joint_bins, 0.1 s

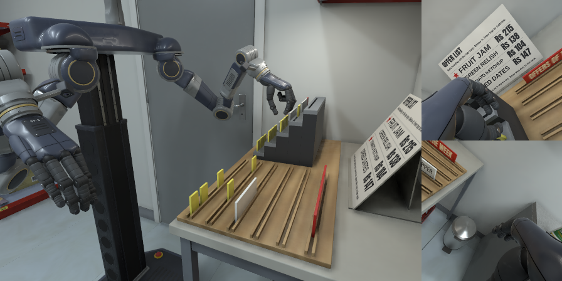R joints 105 45 -52 121 65 -101 -10, 320 -422 176, 0 0 -100, 100 0 0, 96, tips 15 -12 123, 21 106 124, 4 106 125, -13 107 122, -28 104 102. L joints 44 54 -47 107 33 -96 23, 538 240 218, 12 1 -99, -99 1 -12, 20, tips 15 -29 124, 24 -65 125, 6 -64 125, -10 -40 65, -21 -39 59. Torso joints 615. Base. Camera 729 -638 378, -46 84 -29, 88 47 -3

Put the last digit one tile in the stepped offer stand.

128 128 128 128 128 128 128 255 128 128 128 128 128 128 128 128 128 128 128 128 128 128 128 118 124 122 133 119 124 140 55 128 128 128 128 128 128 128 128 128 128 128 128 128 128 128 128 128 128 128
